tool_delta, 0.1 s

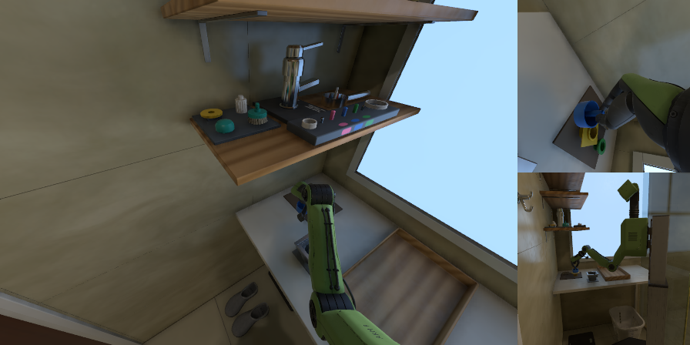R 191 549 487, 42 86 27, -54 -1 84, 0, tips 17 35 124, 16 56 125, 6 44 64, -10 42 56. Base. Camera 680, 0 63 78, 100 0 0

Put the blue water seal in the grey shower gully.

R515456478501501500499t501517494i504483493m500500500r500501500 B500500500
